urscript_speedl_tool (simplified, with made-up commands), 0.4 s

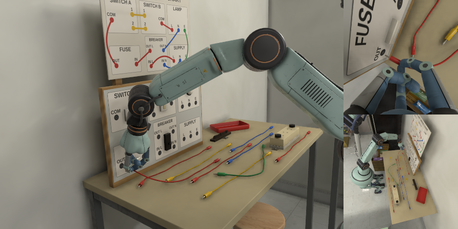R -153 351 824, -24 92 30, 63 38 -67, 12, tips 0 28 99, 8 3 142, -5 4 142. Base. Camera 425, -1 21 98, 100 6 0

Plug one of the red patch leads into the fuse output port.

speedl(in_tool([0.001, 0.002, 0.001, -0.01, 0.02, -0.01]), a=5)
rq_move(234)
set_thumb([0.000, 0.000, 0.000])
set_index([0.000, 0.000, 0.000])
set_middle([0.000, 0.000, 0.000])
set_base([0.000, 0.000, 0.000])
